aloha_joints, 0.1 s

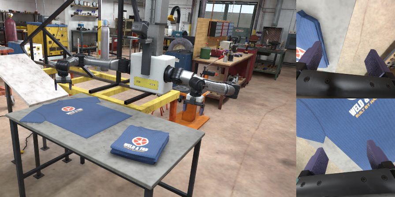R joints 95 70 -91 102 87 -105 -22, 467 -464 242, -12 -19 -98, -80 60 -2, 85. L joints -53 79 65 135 93 -103 35, 288 449 240, 0 0 -100, 0 100 0, 94. Torso joints 320. Base. Camera 1614 826 762, -84 -44 -32, -48 87 7
[-0.928, 1.374, 1.132, 2.352, 1.624, -1.791, 0.617, 1.00, 1.659, 1.227, -1.589, 1.782, 1.515, -1.829, -0.381, 0.90, 0.320, 0.000, 0.000, 0.000]

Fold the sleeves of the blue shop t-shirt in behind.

[-0.929, 1.374, 1.132, 2.352, 1.624, -1.791, 0.617, 1.00, 1.677, 1.279, -1.644, 1.736, 1.461, -1.788, -0.560, 0.90, 0.320, 0.000, 0.000, 0.000]
